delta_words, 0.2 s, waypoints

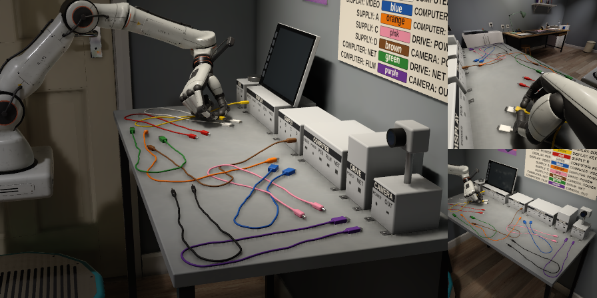R -18 510 1868, 46 82 -33, -59 1 -80, 0, tips 26 51 155, 26 79 157, 9 64 88, -14 62 79, -31 60 72. Base. Camera 1327, 0 31 95, 100 1 0

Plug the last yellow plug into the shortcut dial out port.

R right 5 down 5 near 5 cw 1t501516492i502485492m500500500r499500500l501500500 B500500500
